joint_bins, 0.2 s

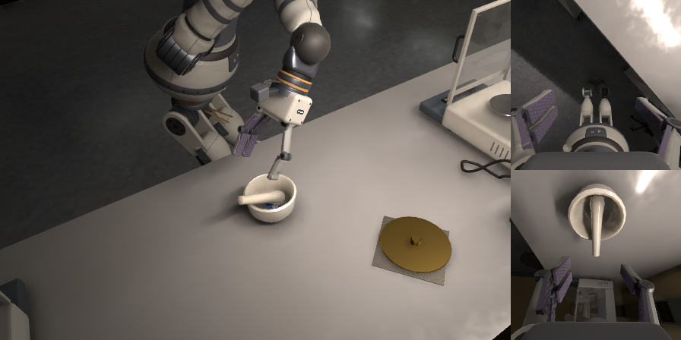R joints 155 -14 -56 95 8 -59 -101, 331 -508 158, -33 -51 -79, 84 -54 -1, 81. L joints 157 10 86 80 -47 -101 73, 344 0 265, 0 0 -100, 0 -100 0, 120. Torso joints 382. Camera 546 -1013 659, -29 66 -69, 95 31 -11

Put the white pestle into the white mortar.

132 126 127 123 126 120 127 254 128 128 128 128 128 128 128 255 128
